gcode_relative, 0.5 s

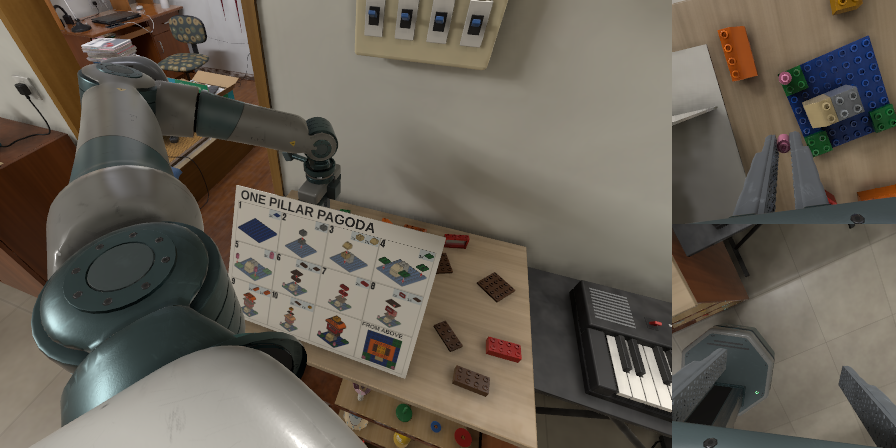R 432 -293 1105, 0 0 -100, 0 -100 0, 128. L 430 553 874, -1 0 -100, 89 46 -1, 14. Base. Head 52 45. Camera 102 66 1476, 43 56 -71, 79 -61 0

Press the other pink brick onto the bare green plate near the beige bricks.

T1 G91 G1 X-0.1 Y-0.2 Z0.0
T2 G91 G1 X35.7 Y-11.1 Z-30.8 A0.0 B0.0 C0.0 S0.2
